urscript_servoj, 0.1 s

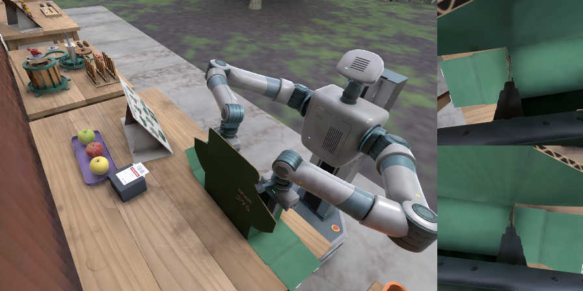R joints 109 35 -99 108 -84 84 -108, 608 -148 105, 19 0 -98, 1 -100 0, 0. L joints 102 34 -90 104 101 -94 70, 584 146 100, 1 -1 -100, 0 -100 1, 0. Torso joints 512. Base. Camera 1055 445 868, -45 -61 -66, -83 56 5
servoj([1.9061, 0.6064, -1.7198, 1.8776, -1.4739, 1.4729, -1.8917]) # right
rq_move(255) # right
servoj([1.7856, 0.5933, -1.5668, 1.8070, 1.7619, -1.6391, 1.2193]) # left
rq_move(255) # left
set_torso([0.512])
set_base([0.000, 0.000, 0.0000])

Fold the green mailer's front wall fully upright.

servoj([1.8927, 0.6043, -1.7261, 1.8657, -1.4756, 1.4668, -1.9006]) # right
servoj([1.7728, 0.5895, -1.5764, 1.8096, 1.7567, -1.6338, 1.2228]) # left
set_torso([0.510])
set_base([0.000, 0.000, -0.0001])
